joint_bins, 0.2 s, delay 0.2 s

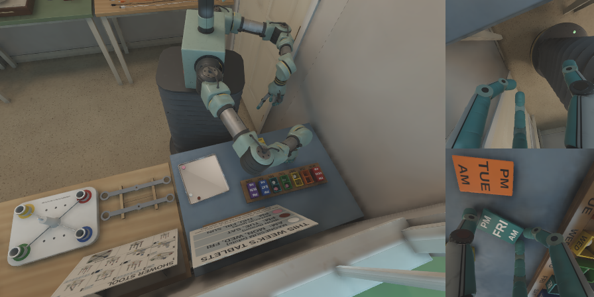R joints 86 66 -104 106 -122 87 -72, 435 -388 16, 0 0 -100, -3 -100 0, 62, tips 0 -85 146, 13 8 147, -14 8 147. L joints 83 2 -87 103 -135 116 -91, 391 -79 99, 0 0 -100, -88 -47 0, 61, tips 0 85 146, 13 -8 146, -14 -7 146. Torso joints 316. Base. Camera 53 -836 959, 7 47 -88, 100 0 7

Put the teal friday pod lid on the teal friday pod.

128 128 128 128 128 128 128 106 128 130 128 128 128 128 128 128 128 128 128 128 128 128 128 128 110 128 128 128 128 128 128 128 128 128 128 128 128 128
